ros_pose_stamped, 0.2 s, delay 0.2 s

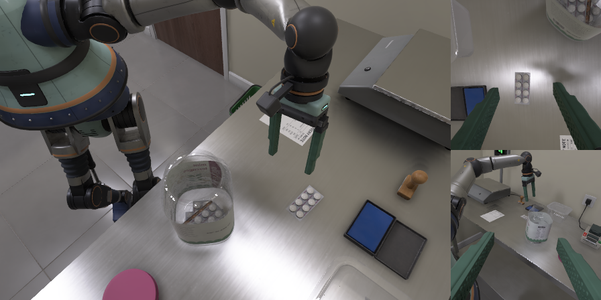R 258 -63 415, 17 95 -28, 98 -17 5, 80. L 413 602 201, 26 -3 -96, -69 -70 -16, 68. Camera 694 478 665, -56 0 -83, 7 100 -4
right_pose: {position: {x: 0.2578, y: -0.0626, z: 0.4149}, orientation: {x: -0.600, y: -0.528, z: -0.472, w: 0.373}}
right_gripper: {position: 0.0800}
left_pose: {position: {x: 0.4126, y: 0.6018, z: 0.2008}, orientation: {x: -0.914, y: 0.383, z: -0.128, w: 0.036}}
left_gripper: {position: 0.0684}

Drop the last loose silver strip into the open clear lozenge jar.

left_pose: {position: {x: 0.4093, y: 0.6399, z: 0.1347}, orientation: {x: -0.945, y: 0.259, z: -0.199, w: 0.006}}
left_gripper: {position: 0.0744}
